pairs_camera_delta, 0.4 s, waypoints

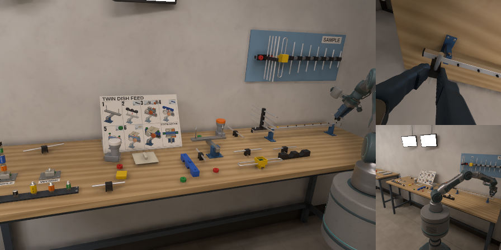R 992 -62 1867, -26 64 72, -93 3 -36, 20. Base. Camera 631, 5 -94 -33

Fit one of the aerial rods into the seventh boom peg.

position x=-1 y=+19 z=+11 rotation rx=+0.0 ry=+0.1 rz=+0.0 grip=-9 | base forward=+0 left=+1 turn_left=+0.0
